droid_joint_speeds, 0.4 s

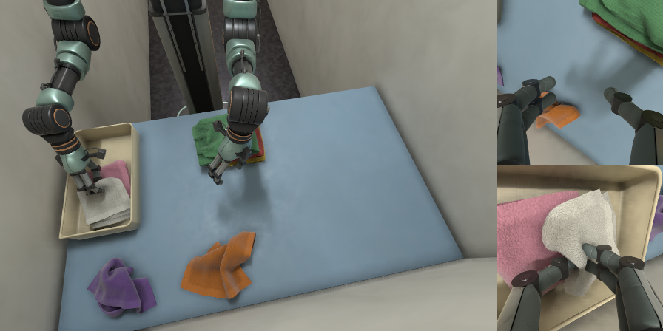R joints 3 6 93 11 -69 -7, 543 -257 70, 45 8 -89, 88 10 46, 3, tips 0 -10 143, 12 9 146, -12 10 146. L joints 18 -5 92 9 -98 -52, 556 155 153, 20 -24 -95, -54 78 -31, 61, tips 0 39 146, 12 -38 147, -12 -38 147. Torso joints 801. Base. Camera 807 190 760, -40 3 -92, 8 100 0

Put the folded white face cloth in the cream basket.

[-0.13, 0.03, 0.10, 0.01, 0.01, 0.01, 1.00, 0.000, 0.000, 0.000, 0.000, 0.000, 0.000, 0.000, 0.000, 0.000, 0.00, 0.00, 0.00, 0.00, 0.00, 0.00, 0.52, 0.000, 0.000, 0.000, 0.000, 0.000, 0.000, 0.000, 0.000, 0.000, 0.000, 0.000, 0.000, 0.000]
